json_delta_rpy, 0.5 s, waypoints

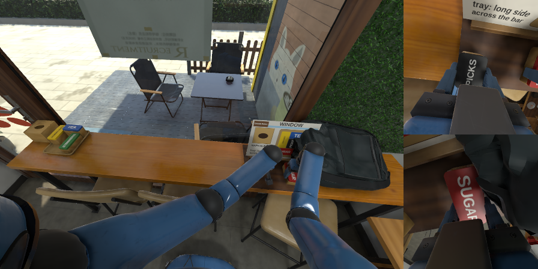R 570 -420 978, 0 0 -100, -4 -100 0, 54. L 562 -219 1029, 29 0 -96, -2 -100 0, 56. Base. Camera 110 9 1741, 68 8 -73, 12 -99 0

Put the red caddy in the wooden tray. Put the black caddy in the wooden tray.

{"right": {"position": {"x": -0.6, "y": 7.9, "z": 17.3}, "rotation": {"roll": 0.1, "pitch": -0.2, "yaw": 1.9}, "grip": 0.47}, "left": {"position": {"x": 1.3, "y": 6.2, "z": 15.2}, "rotation": {"roll": 0.0, "pitch": 0.0, "yaw": -0.2}, "grip": 0.49}, "base": {"forward": 0.0, "left": 0.1, "turn_left": 0.0}}
